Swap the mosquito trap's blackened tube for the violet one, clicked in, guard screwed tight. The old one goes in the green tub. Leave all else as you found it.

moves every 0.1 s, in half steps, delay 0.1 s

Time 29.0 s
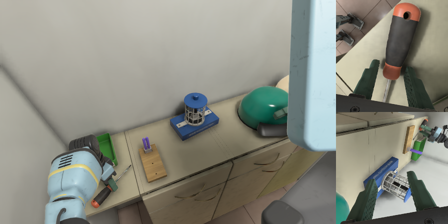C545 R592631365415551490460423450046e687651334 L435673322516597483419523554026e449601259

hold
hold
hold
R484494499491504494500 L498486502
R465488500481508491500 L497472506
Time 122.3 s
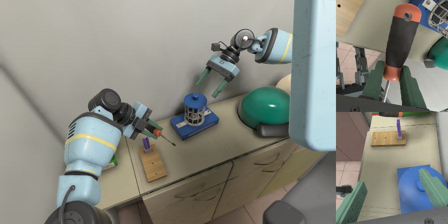C545 R529614387442571461444500583080e633590383 L481630348559580507549457576025e453594267

L429536462444434519500
L426540459448432522500
L420546454451432524500e491486480
L417548452455430525500e491486478
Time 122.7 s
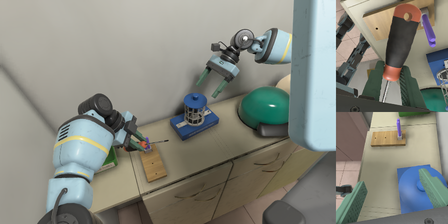C545 R529614387442571461444500583080e633590383 L466639340544590498505499600025e451591263

L419548452459428528500
R500498500 L419548454463428528500
L426556457467434527500
L436558461473440526500
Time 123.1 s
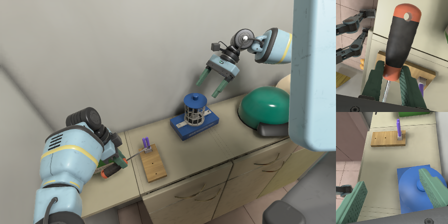C545 R529614387442571461444500583080e633590383 L447650329529595490451524584025e449591259

L446564469480452523500
L457568477487462518500e500514502
L472556485492474513500e499516504
L483538491495486507500e500516502
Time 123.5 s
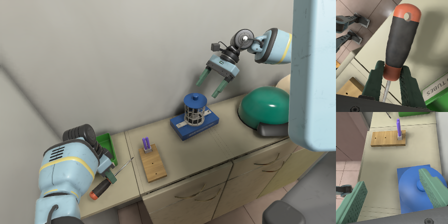C545 R529614387442571461444500583080e633590383 L436664322518597484422524558025e449595259

L493520495497494504500e500506502
Le500498500
hold
hold
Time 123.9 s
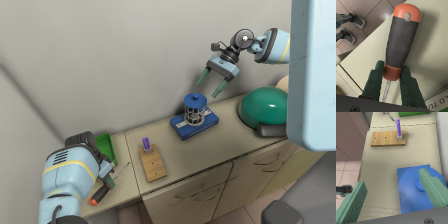C545 R529614387442571461444500583080e633590383 L435668322517597483419523554025e449596259

L500504500
L500510500
L502518500
L502522500
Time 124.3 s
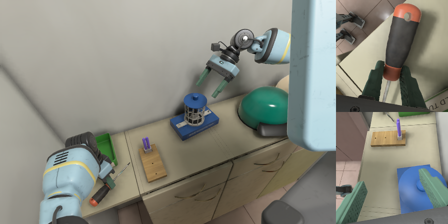C545 R529614387442571461444500583080e633590383 L435670322517597483419523554025e449597259

L500518500
L500510500
L500504500
L500502500500500500514
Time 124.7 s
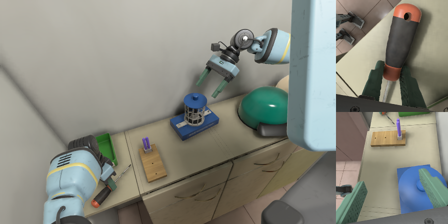C545 R529614387442571461444500583080e633590383 L435673322517597483419523554025e449599260

hold
hold
hold
hold
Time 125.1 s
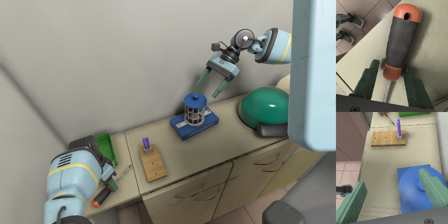C545 R529614387442571461444500583080e633590383 L435673322517597483419523554039e449599260

hold
L496484501
L495464505
L499440508498500500500
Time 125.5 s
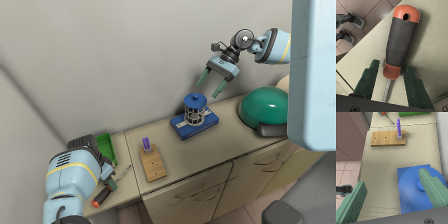C545 R529614387442571461444500583080e633590383 L435670322517597483419523554039e449597260

L509426508
L536426500494502501500e501458492
L565438489489502502500e500456490
L582450481488502502500e500462488
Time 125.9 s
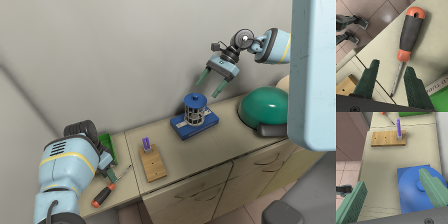C545 R529614387442571461444500583080e633590383 L442654322516596479419525554039e449589258

L591454479486502502500
L589458478486502502500
L584464482488502500500
L569468485490502500500
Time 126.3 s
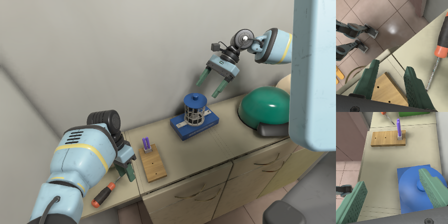C545 R529614387442571461444500583080e633590383 L461645317514594469420529552039e450583257

L553474487492502501500
L536484492494502499500
L521492495
L509496497498500500500
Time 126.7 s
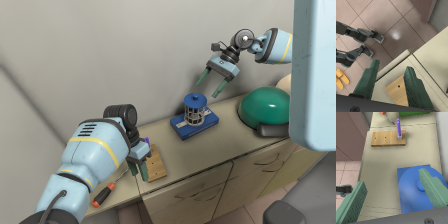C545 R529614387442571461444500583080e633590383 L470641315513593465420531552039e451581258

hold
hold
B500500499
B502496490
B504488473
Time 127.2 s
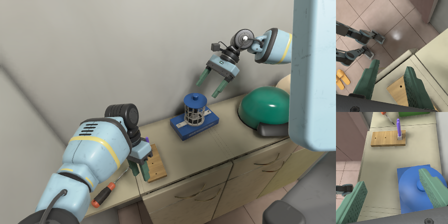C545 R529614387442571461444500583080e634590383 L470641316513593465420531552039e451581260

B506480456
B508474445
B509473442
B508476447
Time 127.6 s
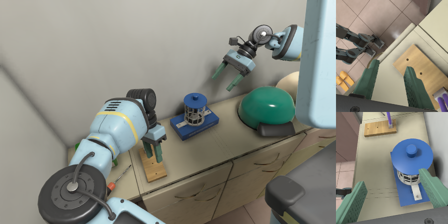C545 R555614401437571470457500590080e660590382 L486641339508593463428531563039e460581289

B506482459
L497500495 B503489476
hold
R494500497500500500500
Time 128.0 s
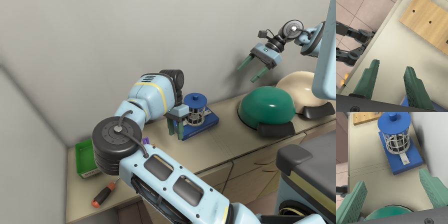C545 R575614409433571476466500594080e674590380 L501641355503593462435531570039e467581304

R494500497
hold
R504500503
hold
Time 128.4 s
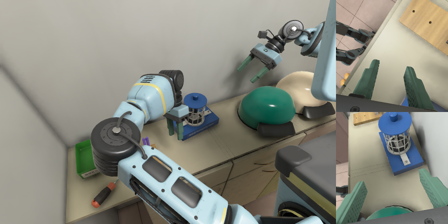C545 R574614408434571476466500594080e674590380 L499641354504593463435531570039e467581303

hold
hold
hold
hold
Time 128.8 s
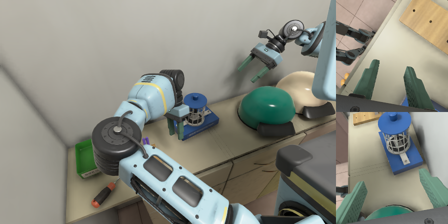C545 R574614409434571476466500594080e674590380 L500641354504593463435531570039e467581303

L501502506505514495495
L500506514510530488500
L500510524517552481495
L501514533525570474500
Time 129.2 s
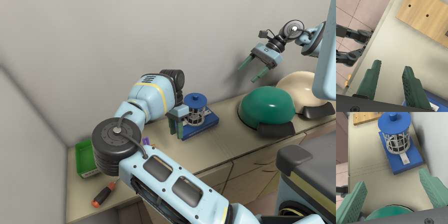C545 R574614409434571476466500594080e674590380 L500642356504594467449531581029e466582303

L502514537529580474495
L502514539530584477500e493516495
L504514539529586483496e495510495
L502514539531586487500e493514493
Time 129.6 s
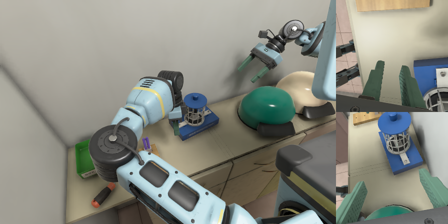C545 R574614409434571476466500594080e674590380 L500645364507599485511515598020e465586302

L502512539532586489500e493516493
L502512539532588493500e493516493
L502514539533588499500e493516493
L502514539532586503500e493518493
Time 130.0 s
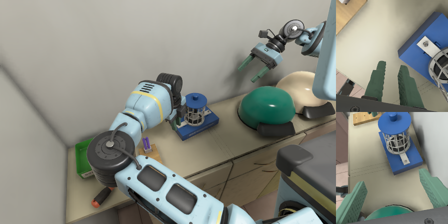C545 R574614409434571476466500594080e674590380 L501647372509600501564493576020e464589301

L502510539534586506500e493514491
L504514537533584510500
L506518536532578514500
L510526536528570515500
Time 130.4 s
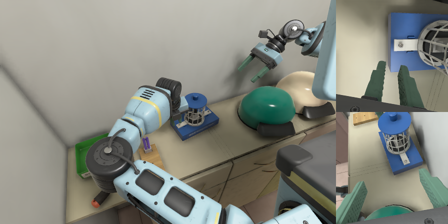C545 R574614409434571476466500594080e674590380 L501650380511597520597485519020e462592299

L514534535524556514500
L519540530518542511500
L513526518513528508500
L504508511509516506500
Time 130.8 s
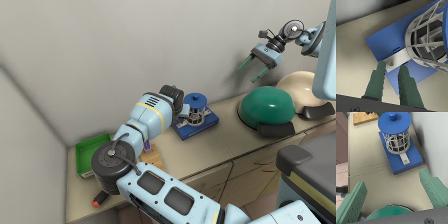C545 R574614409434571476466500594080e674590380 L505658388513594532595497470020e463599301

L499500504504508503500
hold
L500498500500500500500
hold
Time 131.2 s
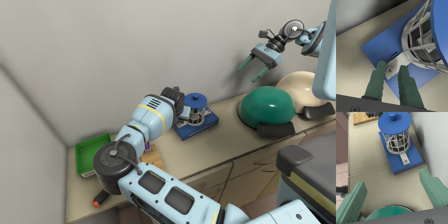C545 R574614409434571476466500594080e674590380 L505658389513593534594500465020e463599301

L500500500
L498506500e500494500
L498512500
L500516500
L500518500
